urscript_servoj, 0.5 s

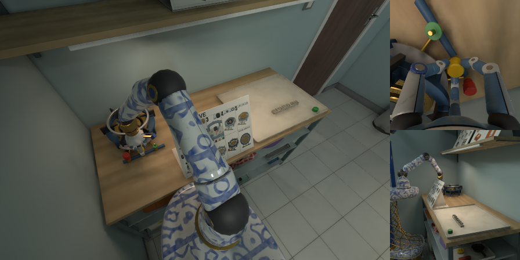R joints -2 50 23 94 -26 42 -83, 535 161 861, -1 0 -100, -52 85 1, 26, tips 0 -19 145, 18 11 145, -19 11 146. Torso joints 583. Base. Camera 7 117 1601, 55 -28 -79, -46 -89 0
servoj([-0.0391, 0.8758, 0.4021, 1.6403, -0.4622, 0.7260, -1.4572])
rq_move(209)
set_thumb([0.000, -0.019, 0.145])
set_index([0.018, 0.011, 0.145])
set_middle([-0.019, 0.011, 0.146])
set_torso([0.583])
set_base([0.000, 0.000, 0.0000])

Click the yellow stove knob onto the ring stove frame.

servoj([-0.0344, 0.8546, 0.4096, 1.6457, -0.4552, 0.7427, -1.4598])
rq_move(236)
set_thumb([0.000, -0.001, 0.135])
set_index([-0.006, -0.003, 0.130])
set_middle([0.007, -0.005, 0.130])
set_base([0.000, 0.000, -0.0001])
